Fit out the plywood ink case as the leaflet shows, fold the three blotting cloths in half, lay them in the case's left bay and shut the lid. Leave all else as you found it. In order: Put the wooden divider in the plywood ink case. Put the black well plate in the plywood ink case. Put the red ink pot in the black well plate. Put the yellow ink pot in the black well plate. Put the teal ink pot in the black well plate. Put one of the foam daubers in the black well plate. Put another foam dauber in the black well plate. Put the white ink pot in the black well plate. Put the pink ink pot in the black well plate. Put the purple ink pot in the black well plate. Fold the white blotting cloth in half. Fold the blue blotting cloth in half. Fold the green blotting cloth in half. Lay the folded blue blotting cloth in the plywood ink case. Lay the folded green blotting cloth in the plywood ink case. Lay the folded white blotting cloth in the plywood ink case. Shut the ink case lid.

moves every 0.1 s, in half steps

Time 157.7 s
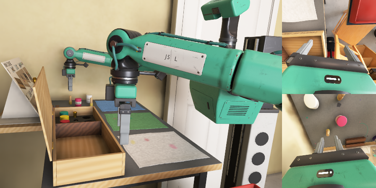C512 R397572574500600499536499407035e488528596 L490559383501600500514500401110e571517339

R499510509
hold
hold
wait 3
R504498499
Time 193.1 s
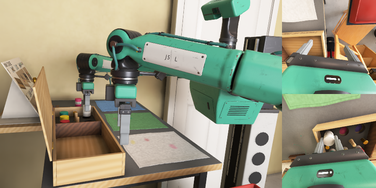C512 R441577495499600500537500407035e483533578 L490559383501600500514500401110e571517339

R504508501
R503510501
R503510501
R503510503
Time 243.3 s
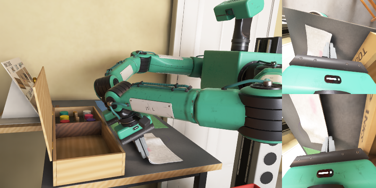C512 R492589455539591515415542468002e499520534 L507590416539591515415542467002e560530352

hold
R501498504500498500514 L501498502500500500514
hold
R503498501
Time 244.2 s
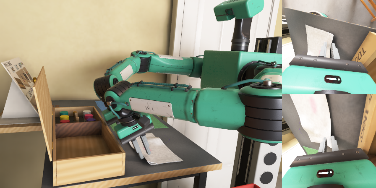C512 R492588455539591516416542467016e499520534 L507589415539591515415542467016e560530352

R491472499498502501500e503484491 L493472498
R491466499498502501503 L492466501500500500503e491482505
R492458502497502505500 L494460502497500505500
R498454507495500510507 L497454505495500510504
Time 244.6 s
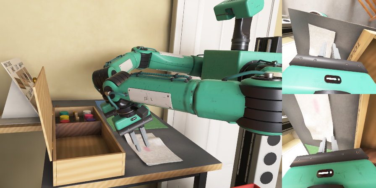C512 R490581455538592514414540468016e500515534 L505582415537592514414540467023e559526352

R502454512494500514500 L503454510494500514500
R503452516494500519510 L504452511493500517503
R505452515494500519500 L506454511494500519500
R505454515493500517503 L506454511493500517503
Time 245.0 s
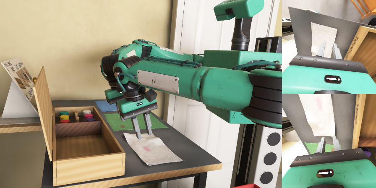C512 R490572458525596509410527466029e499506542 L506572417525596510410527465029e561522351

R504460511494500514500 L506460511494500514500
R504466511495500512500 L503466510495500512500
R503476510497500509500 L502476508497500509500
R502482508498500507500 L502482506498500507500
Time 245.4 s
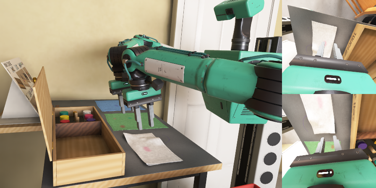C512 R491566459517598506408518465029e500500547 L506566418517598507408519464029e562520350

R503490503
hold
hold
hold
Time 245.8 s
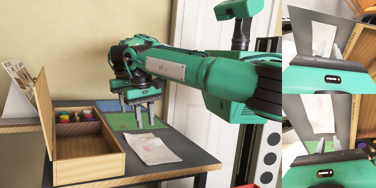C512 R490565459517598506408518465029e500499547 L506566418517598507408518465029e563519350

Re503496497
Re511470490 Le501494504
Re524442482
R503496501e531430478 L503496501
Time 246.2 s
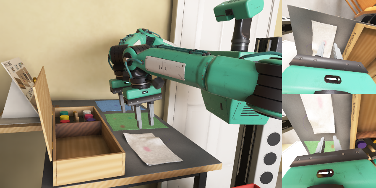C512 R491565459517598506408518465029e503493546 L506566418517598507408518465029e563518350

R503496501498500501500e534430470
Re538434467
Re540440462
Re540448460
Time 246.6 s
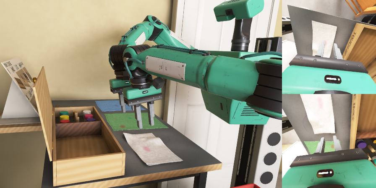C512 R491565459516598506408517465029e511478539 L506566418517598507408518465029e563518350

hold
Re508492487
hold
hold
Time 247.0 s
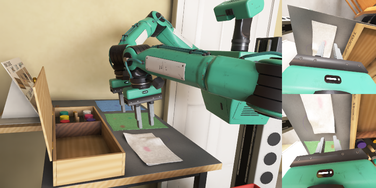C512 R490565459516598506408517465029e514473536 L506566418517598507408518465029e563518350

hold
B500500499
B498502491
B496506478
B494511463
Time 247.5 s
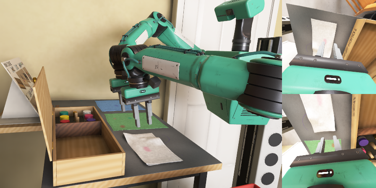C512 R490565464517598505407517469029e516473538 L504566422517598506407518469029e559518351

B492514450
B490517439
B489519431
B488520426
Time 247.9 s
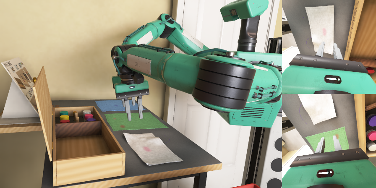C512 R490565481517598502402517487029e529473549 L496566438518598503403518486029e539518357

B488521425
B488521427
B489519432
B490516440
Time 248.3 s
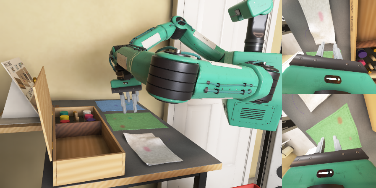C512 R495565501517598498402517507029e546473559 L491566457518598499402518506029e517518370

B492513451
B494509465
B497505480
hold
